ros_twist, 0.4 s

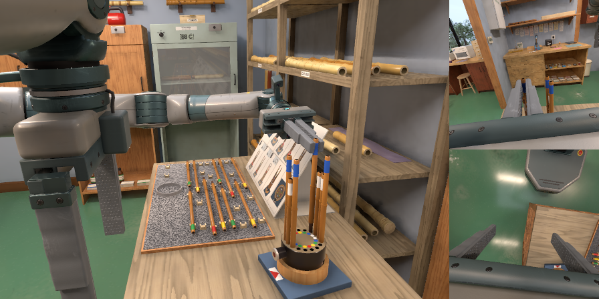R 469 -231 277, 0 0 -100, 0 100 0, 128. L 833 51 293, 9 -98 -17, -100 -9 0, 9. Base. Camera 567 -526 489, 13 94 -31, 99 -14 -3

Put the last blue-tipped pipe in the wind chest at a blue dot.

right_twist: {linear: {x: 0.000, y: 0.000, z: 0.000}, angular: {x: 0.00, y: 0.00, z: 0.00}}
right_gripper: {position: 0.128}
left_twist: {linear: {x: 0.002, y: -0.001, z: -0.057}, angular: {x: 0.00, y: 0.00, z: 0.00}}
left_gripper: {position: 0.000}
cmd_vel: {linear: {x: 0.000, y: 0.000}, angular: {z: 0.000}}
